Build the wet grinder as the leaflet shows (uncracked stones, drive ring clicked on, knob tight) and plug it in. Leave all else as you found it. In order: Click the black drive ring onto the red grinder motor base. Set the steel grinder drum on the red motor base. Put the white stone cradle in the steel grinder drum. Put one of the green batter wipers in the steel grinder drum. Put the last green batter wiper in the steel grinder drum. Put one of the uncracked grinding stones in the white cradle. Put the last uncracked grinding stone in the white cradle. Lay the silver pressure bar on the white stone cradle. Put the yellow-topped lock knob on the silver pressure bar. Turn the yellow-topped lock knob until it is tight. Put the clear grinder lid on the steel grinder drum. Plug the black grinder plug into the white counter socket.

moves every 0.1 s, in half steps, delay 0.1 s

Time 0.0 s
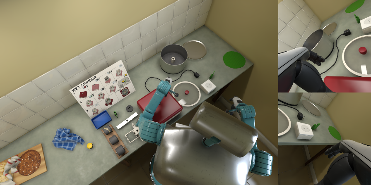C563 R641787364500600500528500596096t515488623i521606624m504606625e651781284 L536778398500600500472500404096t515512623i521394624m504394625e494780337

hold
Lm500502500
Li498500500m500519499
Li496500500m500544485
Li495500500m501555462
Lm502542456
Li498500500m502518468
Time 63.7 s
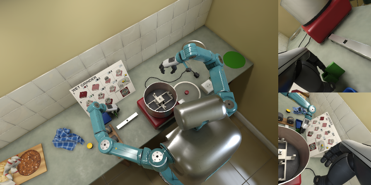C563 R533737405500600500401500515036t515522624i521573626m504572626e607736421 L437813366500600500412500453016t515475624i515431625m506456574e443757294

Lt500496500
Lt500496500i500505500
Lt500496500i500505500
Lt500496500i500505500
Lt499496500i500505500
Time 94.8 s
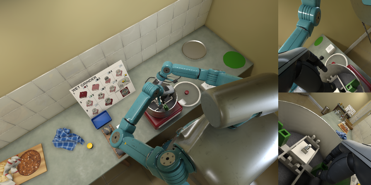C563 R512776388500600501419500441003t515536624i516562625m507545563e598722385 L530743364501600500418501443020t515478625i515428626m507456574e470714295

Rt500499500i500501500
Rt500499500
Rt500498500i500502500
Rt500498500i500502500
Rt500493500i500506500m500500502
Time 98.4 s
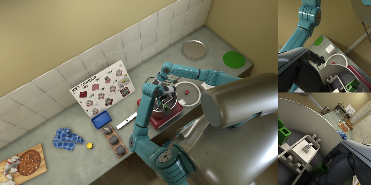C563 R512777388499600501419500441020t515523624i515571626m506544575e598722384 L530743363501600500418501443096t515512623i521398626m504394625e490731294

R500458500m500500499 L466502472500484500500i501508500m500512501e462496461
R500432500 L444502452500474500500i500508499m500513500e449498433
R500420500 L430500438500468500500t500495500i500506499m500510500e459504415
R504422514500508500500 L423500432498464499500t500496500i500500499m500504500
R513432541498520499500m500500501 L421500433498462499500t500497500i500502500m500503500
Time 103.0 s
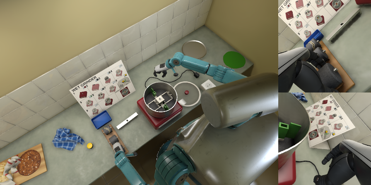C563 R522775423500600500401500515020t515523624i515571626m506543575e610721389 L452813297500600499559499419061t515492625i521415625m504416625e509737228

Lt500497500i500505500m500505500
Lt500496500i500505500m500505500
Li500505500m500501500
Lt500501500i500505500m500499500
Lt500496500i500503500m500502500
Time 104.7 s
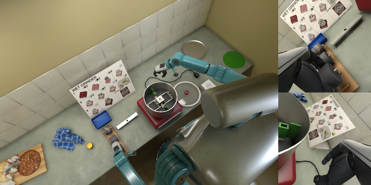C563 R522775423500600500401500515020t515523624i515571626m506543575e610721389 L452803297500600499559499419049t516487624i521422625m504422625e510735224

L500474500
L500490500
hold
Lt500473495
L500494503
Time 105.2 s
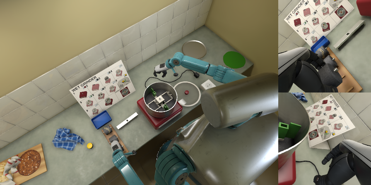C563 R522775423500600500401500515020t515523624i515571626m506543575e610721389 L452797297501600499559499419049t516487624i521422625m504422625e509734222

L504470511
L508442522
L513420531
L515406538
L517400540
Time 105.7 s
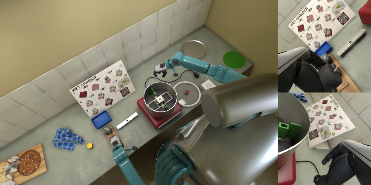C563 R522775423500600500401500515020t515523624i515571626m506543575e610721389 L454783302500600499559499419049t514487624i521423625m504422625e508734223

L516398541
L516398541
L516398541500502500500
L517398540e448506551
L515398538
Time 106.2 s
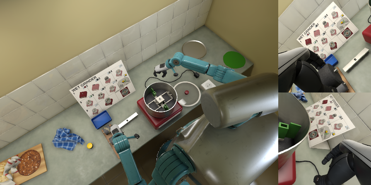C563 R522775423500600500401500515020t515523624i515571626m506543575e610721389 L458756313500600500558500419049t514487624i521423625m504422625e499735230

L516400541
L516400544
L520404552t503472495e408464578
L523414560e402442573
L529434572e414436577
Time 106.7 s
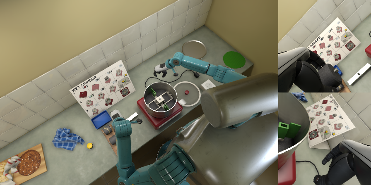C563 R522775423500600500401500515020t515523624i515571626m506543575e610721389 L463730326500600500558500419049t514487624i521423625m504422625e480731250

L535454587501502498500e435442586
L543474597e455450587
L548488599e470454587
L559496592e485458585
L568498584e493458585
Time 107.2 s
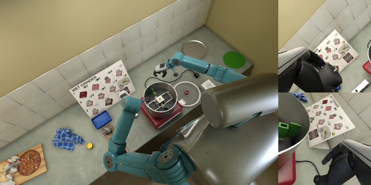C563 R522775423500600500401500515020t515523624i515571626m506543575e610721389 L474722349500600499558499418049t515487625i521423625m504422625e464716273

L581498574e500458585
L589498565e507456583
L595504557e514458581
L596514550e522462577
L593530545e537486569
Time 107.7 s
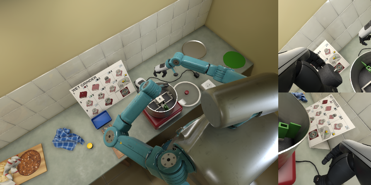C563 R522775423500600500401500515020t515523624i515571626m506543575e610721389 L497723367500600499558500418049t515487625i521423625m504422625e465705296

L588542544500502500500
L582554541
L578564538e547512541
L572570535e543508535
L567570534e553520530
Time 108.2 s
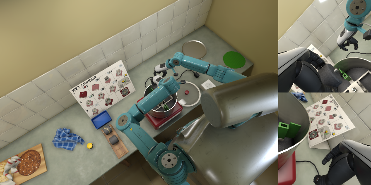C563 R522775423500600500401500515020t515523624i515571626m506543575e610721389 L520738378499600499557500418049t515487625i521423625m504422625e477706311

L563570531e555530521
L554568526501502498500e550528515
L536562516e533524504
L518558507e519522495
L504556501e510522490
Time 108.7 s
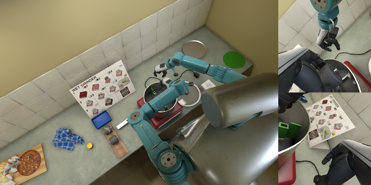C563 R522775423500600500401500515020t515523624i515571626m506543575e610721389 L533756385500600499557500417049t515487625i521423625m504422625e490712317

L500556500
L500552500
L500546500
L500526500t501472494m501510498
hold
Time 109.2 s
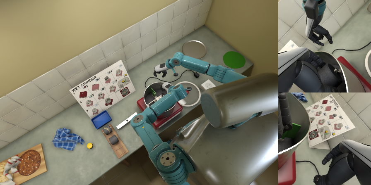C563 R522775423500600500401500515020t515523624i515571626m506543575e610721389 L533770385500600499556499417049t515487625i521423625m504422625e493717314

L500498500
hold
hold
L498502499499498502500
L498506499499496502500
L501516498499496502500
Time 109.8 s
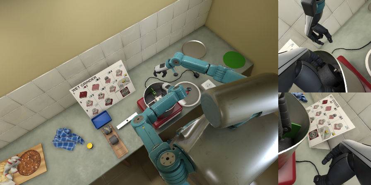C563 R522775423500600500401500515020t515523624i515571626m506543575e610721389 L533771385499600499557500418049t515487624i521423625m504422625e494718314

L501526498
L500530500
L500526500
L500516500
hold
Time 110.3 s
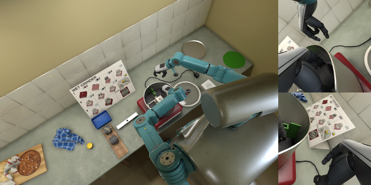C563 R522775423500600500401500515020t515523624i515571626m506543575e610721389 L533778384499600499558499419049t515487624i521423625m504422625e496720313

hold
hold
L500504500
L500512500
L501516498
L500516500t501479496i500513498m500508498
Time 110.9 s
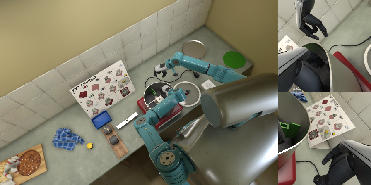C563 R522775423500600500401500515020t515523624i515571626m506543575e610721389 L533780385499600499558499419049t515487624i521423625m504422625e497721313

L500510500t500493500i500504500m500503500
Lt500501500i500499500m500499500
Lt500501500i500499500
Lt500501500i500498500m500498500
Lt500502500i500498500m500498500
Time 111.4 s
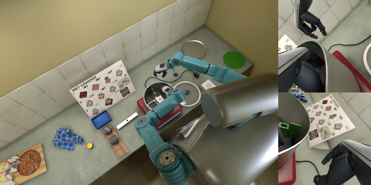C563 R522775423500600500401500515020t515523624i515571626m506543575e610721389 L533782385499600499558500419053t514489624i521421625m504420626e498722312

Lt500505500i500494500m500494500
Lt501506500i500492500m500493500
Lt501504500i500494500
Lt501501500
hold
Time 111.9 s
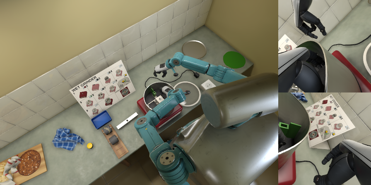C563 R522775423500600500401500515020t515523624i515571626m506543575e610721389 L533782385499600499558500419066t515495625i521413625m504413626e498722312

hold
R526500519 L500470500
R551500539 L500438500
R569500551500502500500 L500420500
R574500555 L498418499t500503500i500497500m500497500
R566498549 L489420488500498500500e475474508
